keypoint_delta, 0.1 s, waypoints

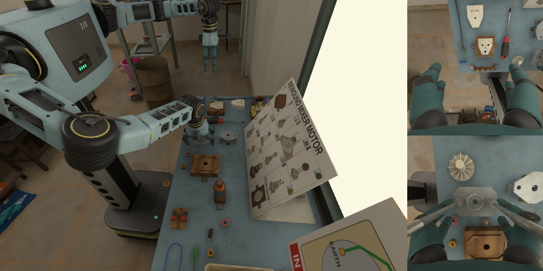R -55 558 547, 4 96 28, 100 -1 -9, 71, tips 19 -44 131, 19 44 130, -19 52 131, -19 -52 131. L 9 373 860, 0 100 0, -14 0 -99, 112, tips 19 66 131, 19 -66 131, -19 -66 131, -19 66 131. Base. Camera 619, -5 70 71, 100 7 0

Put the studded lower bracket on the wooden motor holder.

R502481440528508480498499485t500508500i500488499m500500500r500500500 L499500500501499501501499501 B500500500
